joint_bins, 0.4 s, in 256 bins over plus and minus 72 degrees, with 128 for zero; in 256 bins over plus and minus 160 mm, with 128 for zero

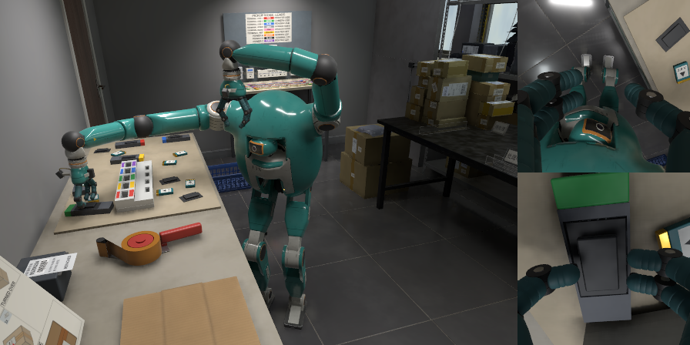R joints 87 74 -49 47 -97 95 -28, 587 -547 40, 1 -1 -100, -93 -37 -1, 38, tips 0 -28 129, 12 27 130, -12 27 130. L joints 152 41 -78 90 -50 98 -4, 370 -41 309, 0 0 -100, 0 -100 0, 38, tips 0 28 145, 12 -27 146, -12 -27 146. Torso joints 398. Base. Camera 1528 436 637, -87 -30 -38, -31 95 -3

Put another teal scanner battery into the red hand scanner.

118 142 133 144 135 129 184 88 128 125 128 128 131 129 128 130 128 128 128 128 128 128 128 128 77 128 128 128 128 128 128 128 128 128 128 128 128 128
